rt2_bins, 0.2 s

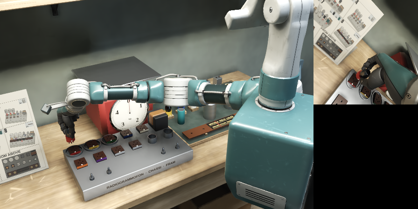R 734 -12 133, 1 -1 -100, 94 -35 1, 22, tips 15 25 124, 24 61 125, 6 61 125, -10 43 56, -22 42 51. Base. Camera -49 640 779, 46 -74 -49, -86 -52 -3

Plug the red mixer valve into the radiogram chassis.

0 122 129 122 128 128 130 238 128 128 128 128 128 128 128 128 128 128 128 128 128 128 128 128 128 128
